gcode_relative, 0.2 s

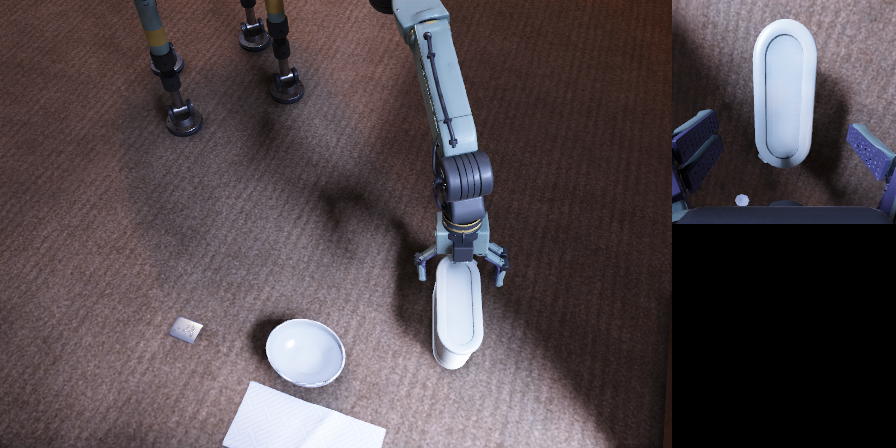R 886 212 180, 21 4 -98, -47 -87 -14, 120. Camera 1216 -161 1039, -51 21 -83, 40 92 -2

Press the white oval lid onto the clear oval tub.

G91 G1 X-12.8 Y-3.6 Z22.8 A2.8 B-6.4 C0.0 S120.0
